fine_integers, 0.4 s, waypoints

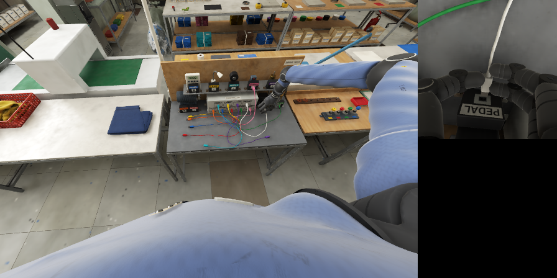R 880 -515 28, 12 2 -99, -12 99 1, 6, tips 0 -15 159, 15 12 159, -15 14 160. Base. Camera 127 -13 879, 52 -3 -85, -6 -100 0
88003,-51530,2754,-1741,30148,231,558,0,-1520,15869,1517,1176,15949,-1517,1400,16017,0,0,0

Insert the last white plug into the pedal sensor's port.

88819,-51455,2490,-1900,30051,226,0,0,-42,14953,1517,147,15384,-1517,104,15384,-4,-3,-5
